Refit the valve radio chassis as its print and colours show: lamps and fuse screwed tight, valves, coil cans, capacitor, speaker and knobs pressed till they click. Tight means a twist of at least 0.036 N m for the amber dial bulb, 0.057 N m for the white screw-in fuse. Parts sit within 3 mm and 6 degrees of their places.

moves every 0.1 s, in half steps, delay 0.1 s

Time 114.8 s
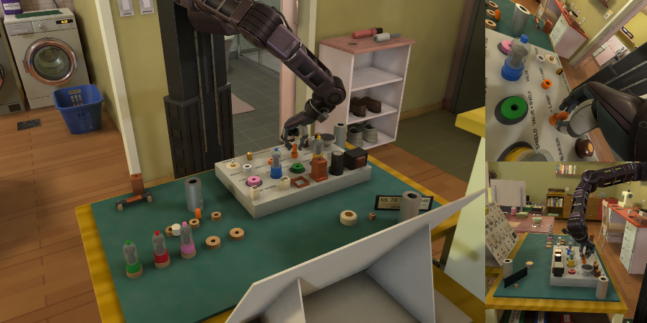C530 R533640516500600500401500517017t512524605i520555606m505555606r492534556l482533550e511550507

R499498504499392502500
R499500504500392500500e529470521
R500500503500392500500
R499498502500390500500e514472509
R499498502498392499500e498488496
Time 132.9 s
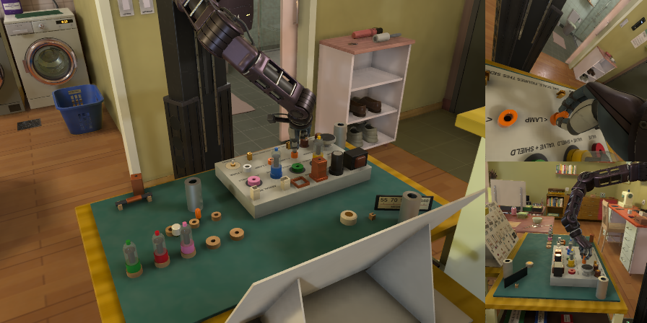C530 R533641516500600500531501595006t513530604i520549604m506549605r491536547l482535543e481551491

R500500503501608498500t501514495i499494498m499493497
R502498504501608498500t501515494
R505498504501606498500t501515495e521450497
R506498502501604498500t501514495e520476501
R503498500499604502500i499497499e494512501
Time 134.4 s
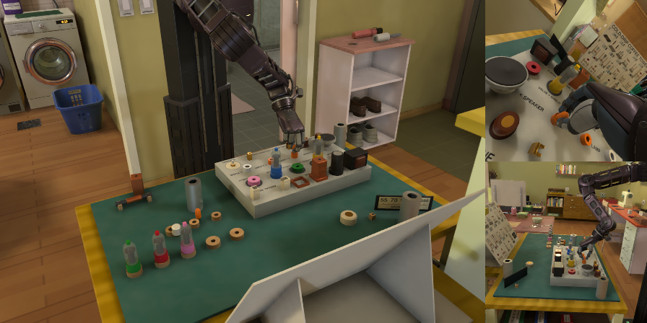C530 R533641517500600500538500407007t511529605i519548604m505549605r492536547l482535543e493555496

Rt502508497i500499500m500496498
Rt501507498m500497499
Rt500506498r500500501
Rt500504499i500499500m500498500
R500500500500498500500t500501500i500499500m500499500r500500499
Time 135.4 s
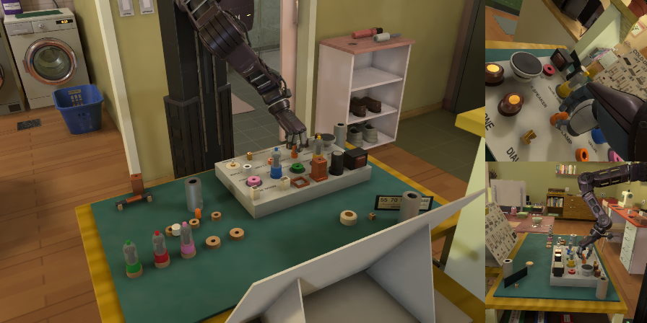C530 R533641516499600500582501443014t512525605i520553605m505553605r492536547l482535543e480553491

R499498502500386497500i500501500r500498502l500500502
R502498504501384498500m500501500r500498505l500498504
R502498501500386500500i500502501r500499504l500499503
R500498500500386500500r500499503l501498504
R502498501500386500500r500500502l500500502
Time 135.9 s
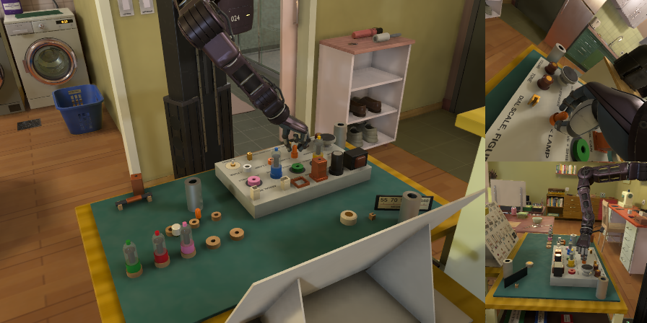C530 R533641516500600500592500538017t512524605i520554606m505554605r492534551l482534547e477544488

R500498503500386500500
R502498504500388500500r500500502l500500501e538520513
R502498504502388501500l500500501e530544517
R499500502500388503500r500500502e535550524
R497500500499388502500r500500502l500500501
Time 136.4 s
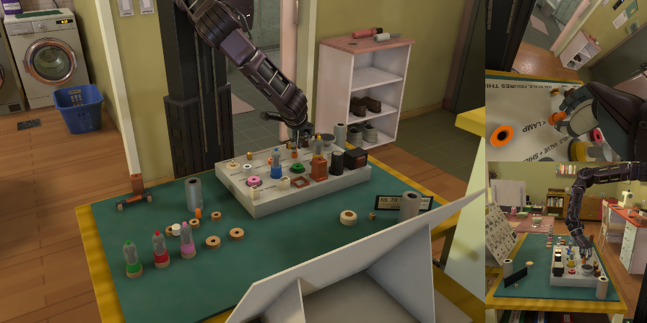C530 R533641516501600501516499599017t512524605i520555606m505554605r492534554l482534549e487550492

R497500503499388502500
R501498506499388502500l501499501
R501500506499388502500
R499500504499388502500
R498498506500386500500
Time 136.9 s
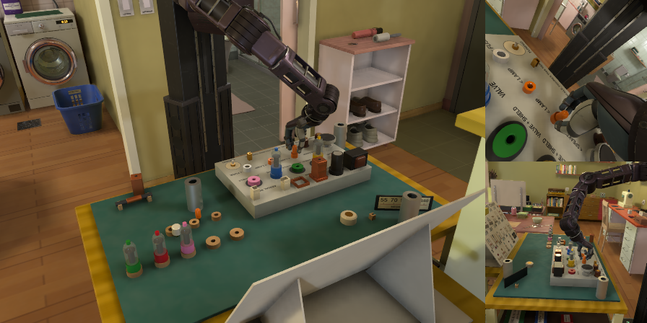C530 R533641516500600500426500567017t512524605i520555606m505554605r492534555l482533550e504553502

R498498506500404500500
R499498504499444502500
hold
hold
hold
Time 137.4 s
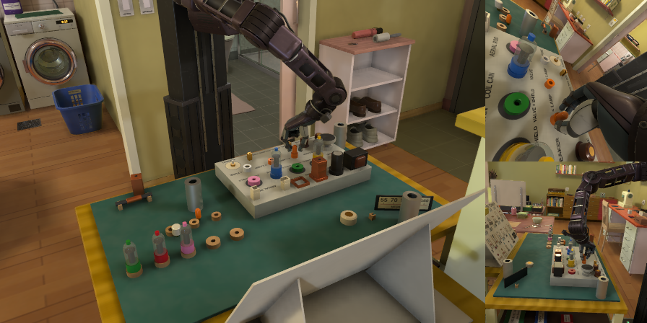C530 R533641516500600500404500528017t512524605i520555606m505554605r492534555l482533550e510552507

hold
hold
R499500504
R499500504
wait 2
Rt500506500i500494500m500495500
R500498503500504500500
Rm500495500
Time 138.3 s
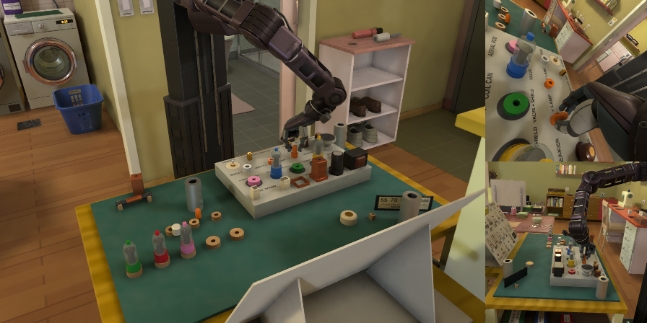C530 R533641517500600500405500530011t512527605i520551606m505551605r492534555l482533550e510552507

R499500504500512500500t501504499i500497499m500499500
R499500504498544499500t501510497i499495498m500497498r500500498l500500498
R500500503498582499500t501512496m500497498
R499498502501602498500t501508497i499497499m500499499r500500497e452502464
R499498502501604498500t501507498l501500498
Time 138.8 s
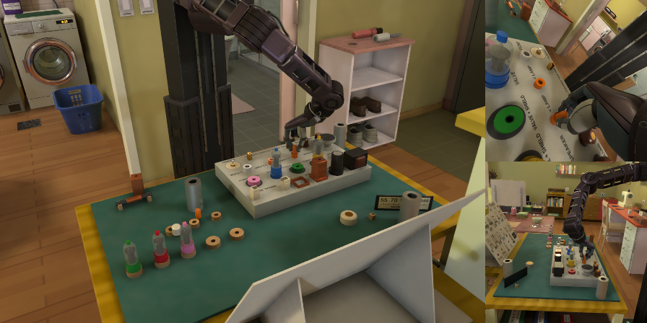C530 R533641516500600500430500572007t512529604i520549605m505549604r492534553l482533548e504553502

R497498503500604500500t501508497i499495498m500499499r500500498
R499498504500606500500t502512496i499494497m500496498r500500498l501500498
R499498504501606498500t503514495i499493497m500495498r500500498l500500498
R499498504501606498500t505516494m500494498r500500498
R499496504500604500500r500500498l500500498
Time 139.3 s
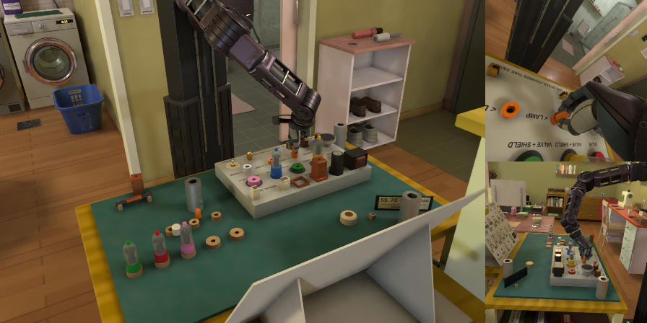C530 R533641516500600500516500599005t509530604i520548604m505549604r492534550l483533545e485551492

R500496503500604500500t507518493i498493497m499494497r500500498
R499496504500604500500m499493496l500501499
R501496506501604498500t509516494r500501499l500501499
R501496506501606498500t511515494m500494497e513464497
R502496504500606497500e508482499
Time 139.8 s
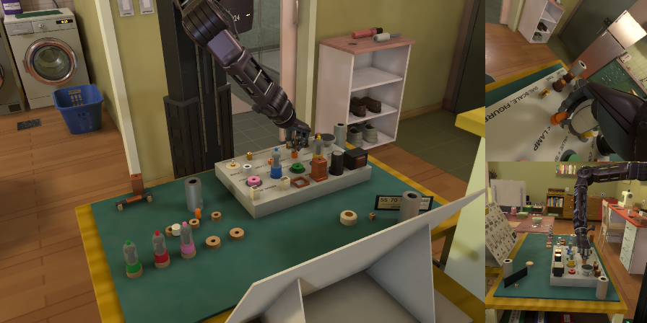C530 R533641516501600501589499545003t506531603i520547604m505546603r492534548l482534544e478543488

R499496504499606502500t513516494m500497499r499501499l500501499e487518500
R496498507499604502500t514515494m500500501e460556501
R497498510499602502500t508514495i499492498m500499500e451584509
R498496512499598502500t507512496i499492498r500501499e470584517
R500496513500562500500t507510497i499492498
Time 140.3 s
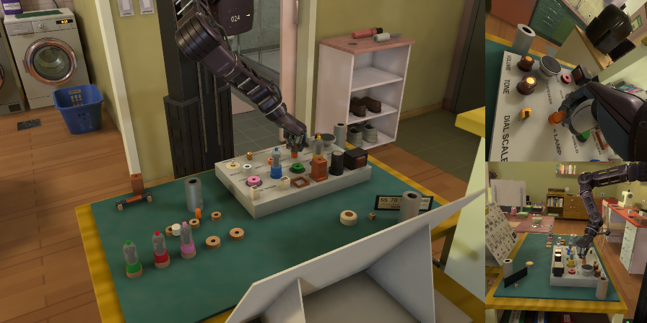C530 R533641516500600500590500456000t506536602i520549605m505545603r491535547l482535543e472556490

R501498511500524500500t508507499i498493498m500499500
Rt508503500i498495498m500500501
Rt507500501i499496499m500501501
Rt506499501i499496499r500500501l500500501
R502500507t506495502i500501500m500505501
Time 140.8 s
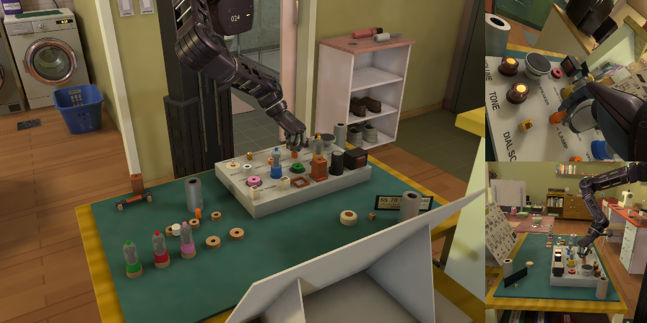C530 R533641516500600500584500446000t507535603i520549606m505547604r492536547l482535543e472559491

R502502507t506486502i500509500m501512501r500499505l501499504
Rt506481502i500514500m501517501r500497505l501497504
R503496505t504483500i500514499r500499506l501498505
R502474501t501489500m500508500
R497448497t500495500i499503500r500501503l500500503
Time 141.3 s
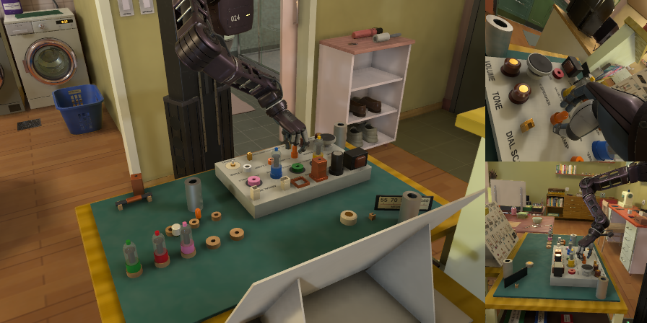C530 R533639517500600500584500446036t513515605i520564605m506564605r492534554l482532548e471558490

R488426490500496500500t500499500r500500502l500500501
R475418480500492500500l500500501e448436478
R456426462500486500500e421430482
R439444448500482500500e390442492
R425466436500478500500e364462508
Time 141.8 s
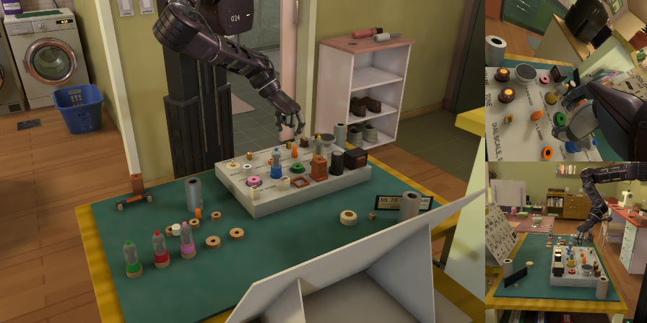C530 R524621509500600500589500454038t512514604i519564606m505565605r492534556l482532550e455543486

R418484433500476500500e364478523
R416494429499476502500e377484534
R417498427499476502500e397484537
R421500430499476502500e413484537
R427500435500476500500e432488535
